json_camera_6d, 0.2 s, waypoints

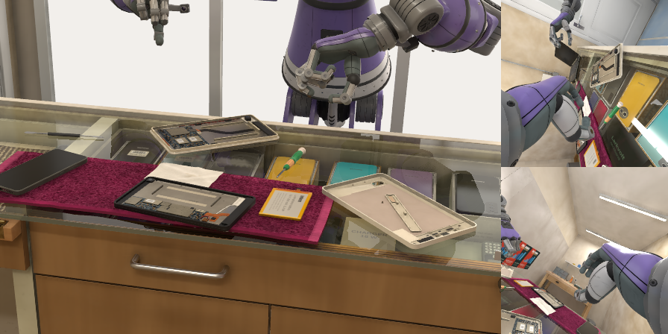R -169 -256 1497, 14 81 -57, 9 -58 -81, 35, tips 15 21 124, 24 72 125, 6 72 125, -10 41 66. L 115 -111 1362, -35 93 -11, 90 30 -30, 13, tips 18 -27 107, 17 -67 108, 6 -43 74, -10 -40 66. Camera 538, 2 -92 -39
{"right": {"position": [-0.169, -0.256, 1.497], "rotation": [0.985, -0.063, 0.158, 0.092, -0.582, -0.808], "gripper": 0.035, "thumb": [0.015, 0.021, 0.124], "index": [0.024, 0.072, 0.125], "middle": [0.006, 0.072, 0.125], "ring": [-0.010, 0.041, 0.066]}, "left": {"position": [0.115, -0.111, 1.362], "rotation": [0.246, 0.206, 0.947, 0.904, 0.304, -0.301], "gripper": 0.013, "thumb": [0.018, -0.027, 0.107], "index": [0.017, -0.067, 0.108], "middle": [0.006, -0.043, 0.074], "ring": [-0.010, -0.040, 0.066]}}

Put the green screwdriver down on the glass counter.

{"right": {"position": [-0.168, -0.256, 1.497], "rotation": [0.986, -0.062, 0.157, 0.093, -0.576, -0.812], "gripper": 0.036, "thumb": [0.015, 0.021, 0.124], "index": [0.024, 0.071, 0.125], "middle": [0.006, 0.073, 0.125], "ring": [-0.010, 0.041, 0.066]}, "left": {"position": [0.209, -0.181, 1.402], "rotation": [0.135, 0.435, 0.890, 0.871, 0.377, -0.316], "gripper": 0.014, "thumb": [0.017, -0.026, 0.107], "index": [0.017, -0.067, 0.108], "middle": [0.006, -0.043, 0.075], "ring": [-0.010, -0.040, 0.066]}}
